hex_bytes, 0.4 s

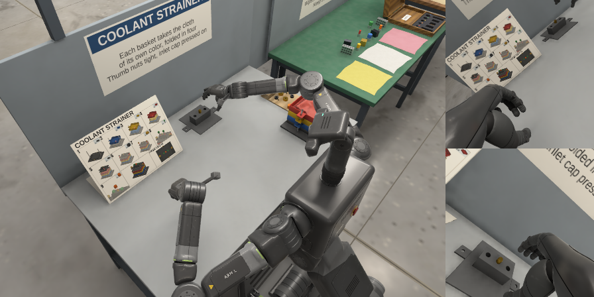R -53 1042 1217, -24 95 20, -72 -31 62, 75, tips 15 2 124, 21 91 125, 4 91 126, -13 92 122, -27 93 108. L -129 1026 656, 7 100 6, 61 0 -79, 28, tips 15 -25 124, 24 -68 125, 6 -69 125, -10 -40 66, -22 -39 59. Base. Camera 1188, 0 75 66, 100 0 0

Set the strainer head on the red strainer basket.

8D69279938127F18223808008008008008008008008008008008008008008008007FC803800800800800B3F800800800800800800800800800800800800800800800800800800
